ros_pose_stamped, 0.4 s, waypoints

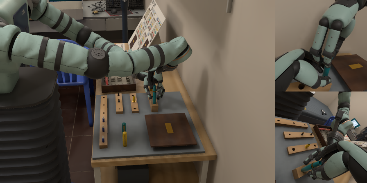R 554 -61 109, 0 0 -100, -50 87 0, 16, tips 12 25 105, 20 54 105, 5 53 105. L 552 -56 67, -1 -82 -58, -100 1 0, 17, tips 13 -24 105, 20 -54 106, 5 -55 105. Base. Camera 392 -1082 661, 8 87 -48, 100 -9 0
right_pose: {position: {x: 0.5539, y: -0.0608, z: 0.1089}, orientation: {x: -0.257, y: 0.966, z: 0.000, w: 0.000}}
right_gripper: {position: 0.0159}
right_thumb: {thumb_x: 0.0124, thumb_y: 0.0248, thumb_z: 0.1046}
right_index: {index_x: 0.0198, index_y: 0.0535, index_z: 0.1051}
right_middle: {middle_x: 0.0049, middle_y: 0.0532, middle_z: 0.1048}
left_pose: {position: {x: 0.5517, y: -0.0556, z: 0.0674}, orientation: {x: 0.626, y: -0.630, z: 0.323, w: 0.327}}
left_gripper: {position: 0.0175}
left_thumb: {thumb_x: 0.0125, thumb_y: -0.0244, thumb_z: 0.1049}
left_index: {index_x: 0.0201, index_y: -0.0542, index_z: 0.1057}
left_middle: {middle_x: 0.0053, middle_y: -0.0546, middle_z: 0.1055}
base: {forward: 0.0000, left: 0.0000, turn_left: 0.000}

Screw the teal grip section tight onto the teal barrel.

right_pose: {position: {x: 0.5530, y: -0.0604, z: 0.1096}, orientation: {x: -0.231, y: 0.973, z: -0.004, w: 0.001}}
right_gripper: {position: 0.0055}
right_thumb: {thumb_x: 0.0124, thumb_y: 0.0311, thumb_z: 0.1046}
right_index: {index_x: 0.0198, index_y: 0.0481, index_z: 0.1051}
right_middle: {middle_x: 0.0054, middle_y: 0.0477, middle_z: 0.1049}
left_pose: {position: {x: 0.5508, y: -0.0548, z: 0.0668}, orientation: {x: 0.626, y: -0.630, z: 0.323, w: 0.327}}
left_gripper: {position: 0.0000}
left_thumb: {thumb_x: 0.0125, thumb_y: -0.0319, thumb_z: 0.1050}
left_index: {index_x: 0.0203, index_y: -0.0461, index_z: 0.1059}
left_middle: {middle_x: 0.0053, middle_y: -0.0467, middle_z: 0.1056}
